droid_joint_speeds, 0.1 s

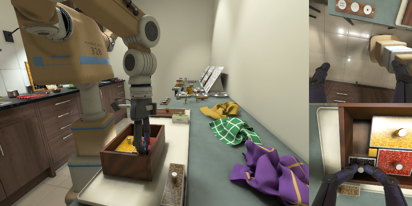R joints 96 53 -123 103 -67 -6 61, 340 -406 73, -2 -10 -100, 20 98 -10, 8, tips 0 -11 146, 0 13 146. L joints -3 127 7 136 -64 26 -124, 242 418 278, 0 0 -100, 0 -100 0, 126, tips 0 75 146, 0 -74 147. Torso joints 605. Base. Camera 397 -759 295, -5 97 -24, 100 4 -5

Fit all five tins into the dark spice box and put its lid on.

[-0.10, -0.35, -0.04, -0.07, -0.20, -0.14, 0.33, 1.00, 0.000, 0.000, 0.000, 0.000, 0.000, 0.000, 0.01, 0.00, 0.00, 0.01, 0.00, 0.01, 0.01, 0.00, 0.000, 0.000, 0.000, 0.000, 0.000, 0.000, -0.002, 0.000, 0.000, 0.00]
